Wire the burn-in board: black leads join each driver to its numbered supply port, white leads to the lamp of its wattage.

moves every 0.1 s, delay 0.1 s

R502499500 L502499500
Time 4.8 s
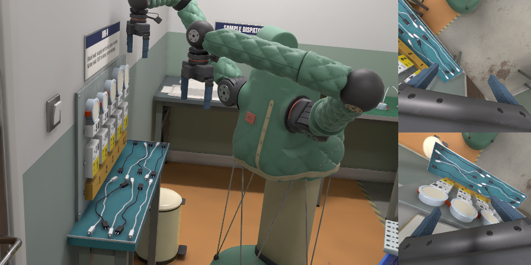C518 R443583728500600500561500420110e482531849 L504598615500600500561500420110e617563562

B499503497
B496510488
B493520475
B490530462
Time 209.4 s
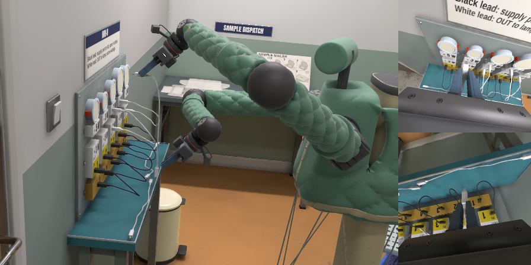C518 R480666644429571504494500400008e508636766 L456584645429571504506500600012e552557531

hold
hold
hold
hold
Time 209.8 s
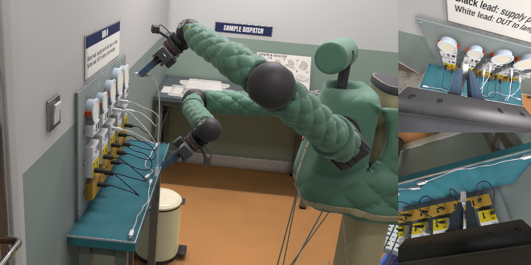C518 R480666644429571504494500400008e508636766 L456584645429571504506500600012e552557531

hold
hold
hold
R501500501499500500528
R500501501
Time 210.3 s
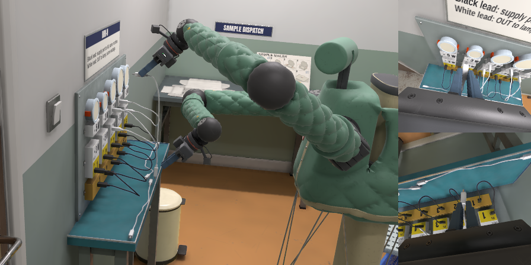C518 R480666644429571504494500400008e508636766 L456584645429571504506500600012e552557531

R499504502498499500500
R498505502498498500500
R498507502498498500500
R498506502498499500500
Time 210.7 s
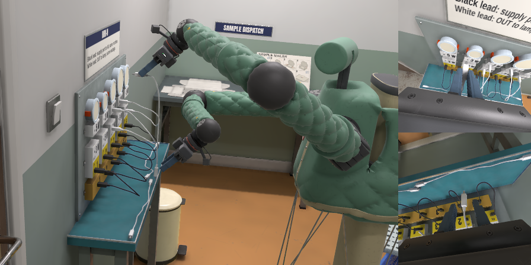C518 R479668644430571502495498400036e509638768 L456584645429571504506500600012e552557531

R496507502498499500500
R493506501498499500500
R489506501
R487504501
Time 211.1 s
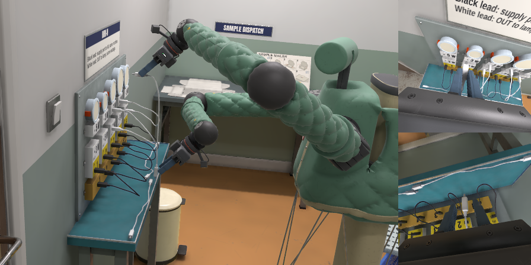C518 R477672645430571499497495400036e510640770 L456584645429571504506500600012e552557531

R489502501
R494500501e500500501
R498499501
hold
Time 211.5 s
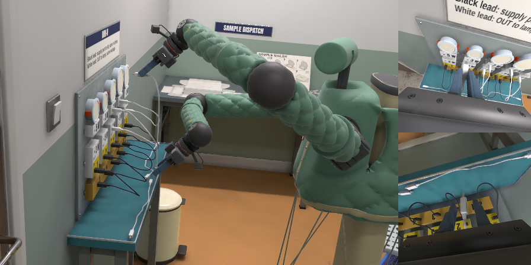C518 R473673645430571498497495400036e510641771 L456584645429571504506500600012e552557531

hold
hold
R501499501500500500464
hold
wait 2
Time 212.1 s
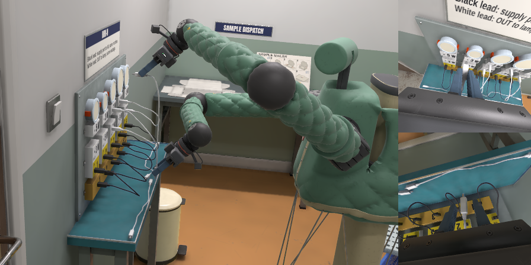C518 R472673645430571499497495400025e510641771 L456584645429571504506500600012e552557531

hold
hold
hold
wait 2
R501497500502498501500
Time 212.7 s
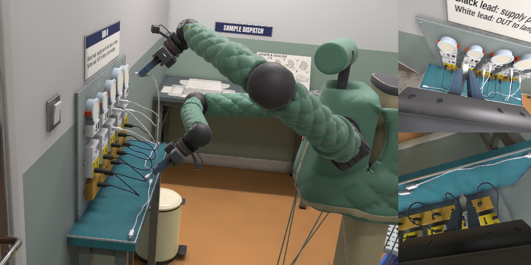C518 R472673645430571499497495400012e510641771 L456584645429571504506500600012e552557531

R501496498505495501500
R501493495510490501500 L501499499
R500490493515485500500 L501500495
R500487490521480501500e495467489 L501501489
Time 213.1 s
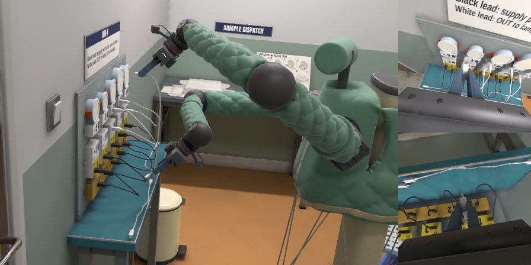C518 R472672643429570499507505400012e509637770 L456584645429571504506500600012e552557531

R500486488525476501500e495459485 L501502484
R500483486528473501500e496456482 L501504477
R499482486529473501500e498456481 L500506472
R498481486529473501500e499457481 L500506468e510518480
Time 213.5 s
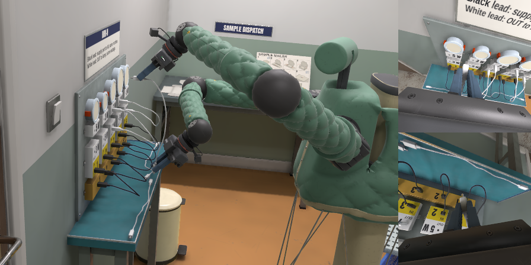C518 R471667638429570500539539417012e507621764 L456586637429571504506500600012e554560526

R497482487529472500500e501459481 L500508467e511520480
R495479487529472500500 L499505466e512517479
R495482487530472501500 L500508466e512521480
R494481487530472501500 L500506466e513520481
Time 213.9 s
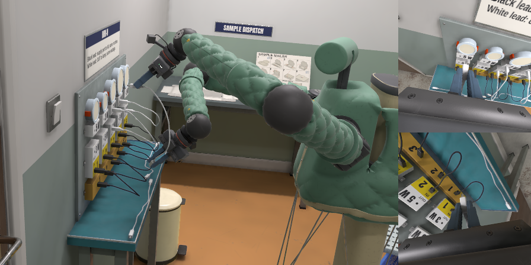C518 R469660632428570501564566460012e508602757 L455589623429571504506500600012e560567517

R492482488530473500500 L500507466e513520482
R490483489529473500500 L499507466e513520483
R489484490529473500500 L499509467e512520484
R487486491529473500500 L499511469e512519485
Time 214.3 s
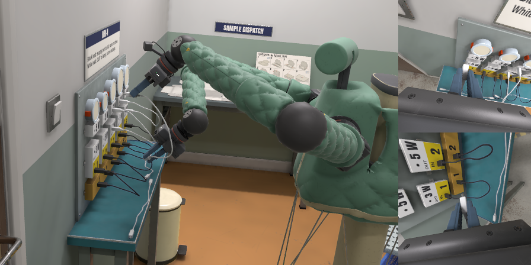C518 R465653627428569502568571516012e511586749 L454593608429571504506500600012e568574509

R485488491529473500500 L499514472
R481489492530473500500 L499518473
R480491493530473500500 L498521475
R477493495530473500500 L498524476
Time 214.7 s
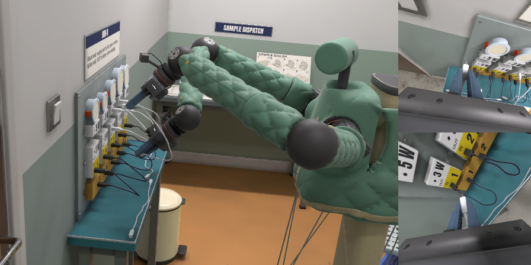C518 R458649623427569504553553566012e514575742 L453600596429571504506500600012e574582502

R474495497530473500500 L498525477
R472498499528475499500e503494481 L498525478
R472499499525478499500e502497481 L498525478
R472501500520482500500e499504484 L498525478
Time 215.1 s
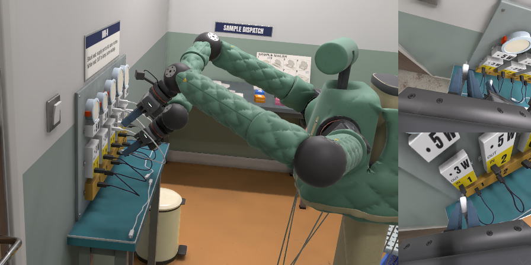C518 R447648622427568505524518595012e516568736 L451611586429571504506500600012e578590497

R473503501514487500500e497509486 L498523480
R477502502508492500500 L498519484
R482502502 L499514487
R489501502 L500508492
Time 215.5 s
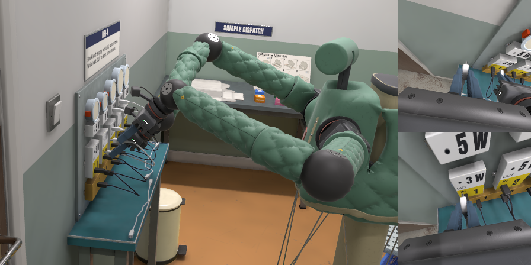C518 R436650622426568505507500600012e517568732 L450621578429571504506500600012e582597494

R494500502 L501504496e499502500
L501501499e498499501
hold
hold
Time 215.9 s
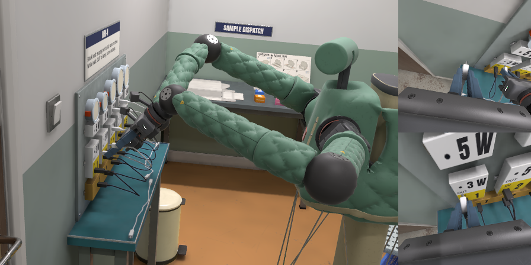C518 R433650622426567505507501600012e516570732 L450623576429571504506500600012e584598493

L501498501
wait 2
R498499501
R494498501501499500500
R491498501
